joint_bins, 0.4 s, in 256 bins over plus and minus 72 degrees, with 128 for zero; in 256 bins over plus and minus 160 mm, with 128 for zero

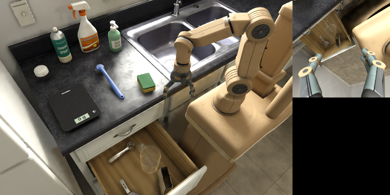R joints 42 -2 123 -11 73 142, 235 -118 586, 6 13 -99, -88 48 0, 92, tips 0 -53 122, 10 53 123, -10 53 123. Torso joints 468. Camera 656 240 1224, -37 -51 -78, -82 58 1

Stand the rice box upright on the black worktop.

100 151 140 150 84 152 196 128 130 128 128 123 128 128 123 128 128
